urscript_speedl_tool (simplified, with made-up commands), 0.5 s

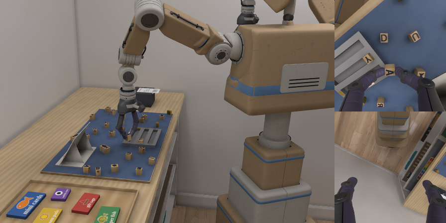R 367 278 1664, 0 100 0, -95 0 -30, 126, tips 0 -74 146, 0 74 147. L -138 558 1249, -1 100 -1, -65 -1 -76, 15, tips 0 16 146, 0 -16 146. Base. Camera 629, 1 35 94, 100 -2 0

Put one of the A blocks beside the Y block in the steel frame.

right: speedl(in_tool([0.000, 0.000, 0.000, 0.00, 0.00, 0.00]), a=5)
right: rq_move(0)
right: set_thumb([0.000, 0.000, 0.000])
right: set_index([0.000, 0.000, 0.000])
left: speedl(in_tool([0.009, -0.116, 0.003, 0.01, -0.01, 1.67]), a=5)
left: rq_move(255)
left: set_thumb([0.000, 0.000, 0.000])
left: set_index([0.000, 0.000, 0.000])
set_base([0.000, 0.000, 0.000])
